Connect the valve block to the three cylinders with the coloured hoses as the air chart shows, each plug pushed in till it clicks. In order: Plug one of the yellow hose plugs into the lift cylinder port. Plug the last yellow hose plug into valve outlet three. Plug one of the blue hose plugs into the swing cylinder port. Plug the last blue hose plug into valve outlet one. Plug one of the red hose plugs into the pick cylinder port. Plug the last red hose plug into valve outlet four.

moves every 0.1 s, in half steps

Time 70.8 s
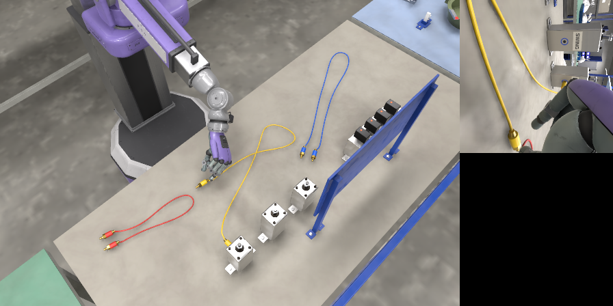C559 R471756386441569458560502420010t515527622i515568623m506536587r492532578l482532570e466712446

R477538481
R483532489
R492518494
hold
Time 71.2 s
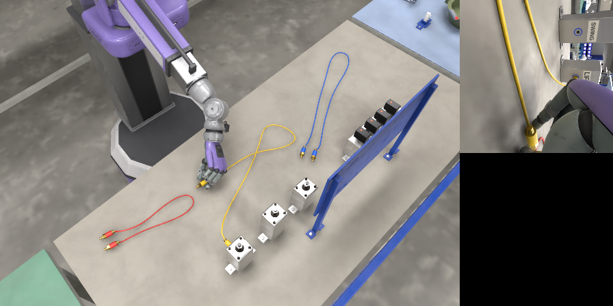C559 R467763383441569458559502420010t514527622i515568623m506536587r492532578l482532570e464717444

hold
R498498500t501501500i500497500
R498496500t501504500i501494499
hold
R498496500t500504500
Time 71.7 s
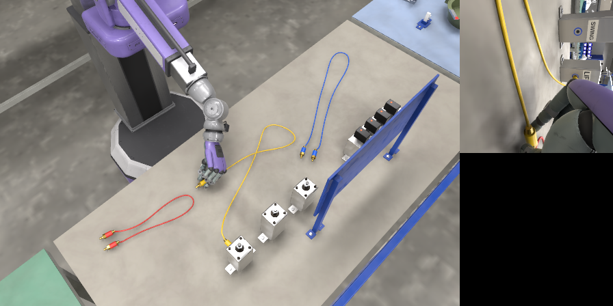C559 R467762383441569458559502420003t515531622i516562622m506536587r492532578l482532570e463717444

Rt500504500i500501500
Ri500503500
Rt500504500
Rt500504500i499502500
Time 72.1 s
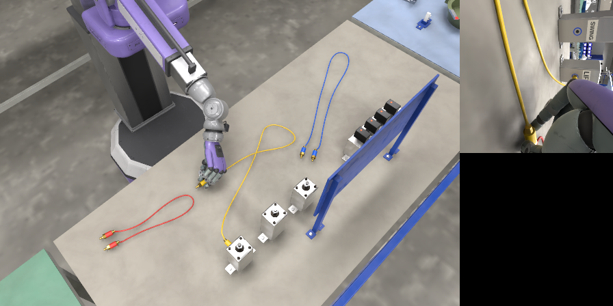C559 R467762383441569458559502420001t515535622i516565622m506536587r492532578l482532570e463717444

Rt500504500i499503501
Rt500504500i499508501
Rt500504500
Rt500504500
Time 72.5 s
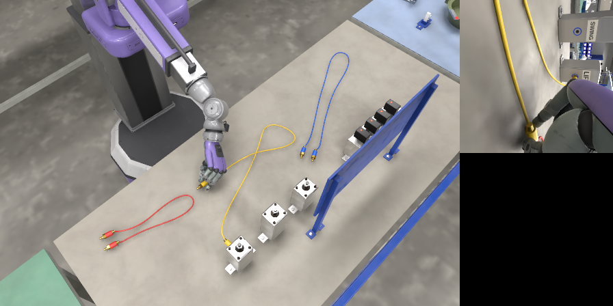C559 R467762383441569458559502420000t515538622i515571623m506537587r492532578l482532570e463717444

Rt500504500
Rt500504500
Rt500504500
Rt501509496i502486498m500499498r500499498l500500499
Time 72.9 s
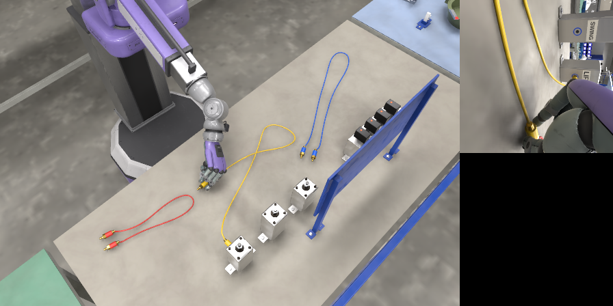C559 R467762383441569458559502420000t515540623i515572623m506537587r492532578l482532570e463717444

Rt501511495i502483498m500498496r500499496l501499496
Rt500504498i501492499l502499496
Rt501513494i501487497m500498496r500499496l502499496
Rt503523488i504477494m500498496r500499496l501499496
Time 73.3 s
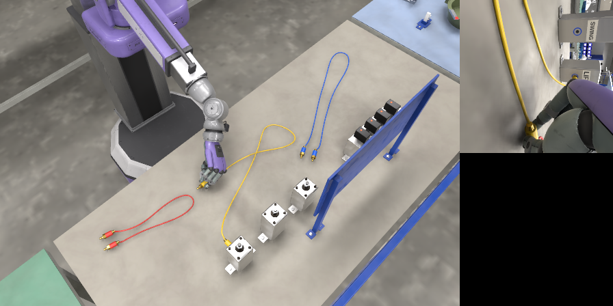C559 R467762383441569458559502420000t516541622i515566623m506536585r492531574l483531565e463717444

Rt503527485i504474492m500498496r500499496l501499496
Rt502519491i503481495m500498496r500499496l501499496
Rt501510496i501489498m500498496r500499496l501500496
Rm500498496r500499496
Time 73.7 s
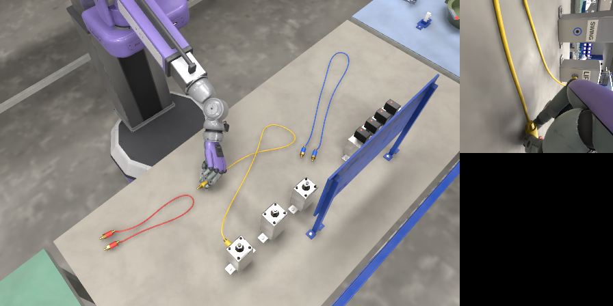C559 R467762383441569458559502420000t516542621i515566623m506535582r492529570l484530560e463717444

Rm501499496r500499496
Rt501511495m501499496r500499496l500500498
Rt501512495m501499496r500500496
Rm500499496r500500496l500501499
Rm500499496
Rm500499496r500500497
R500494500m500499496
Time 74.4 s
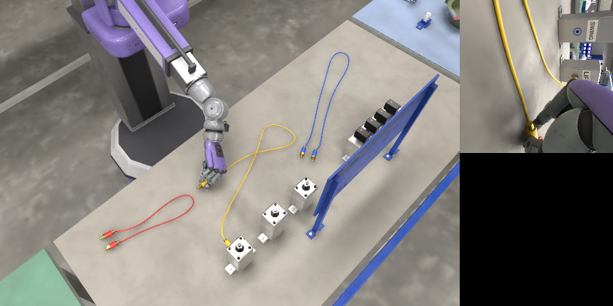C559 R467762383441569458559502420000t516541621i515566623m507534576r492529565l483531557e463717444

R504476504500496500500m500499496
R513452509500490500500
R527430519498480500500m500499496
R544418528498470498500
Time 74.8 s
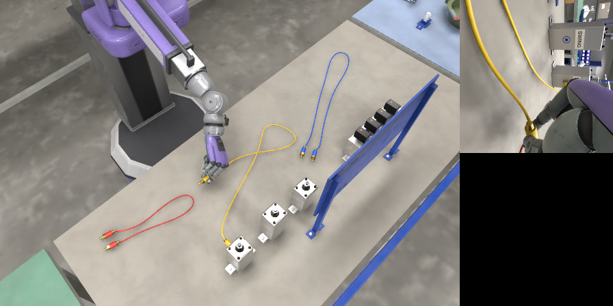C559 R470754385444569454565502424000t516541621i515566623m507533572r492529564l483531557e463710446

R560422537500464498500t501513495i502488498
R573436544500462500500t501516493i502485496
R581460548500462500500t502518492i503482496
R589480553500462500500t502520490i503479494
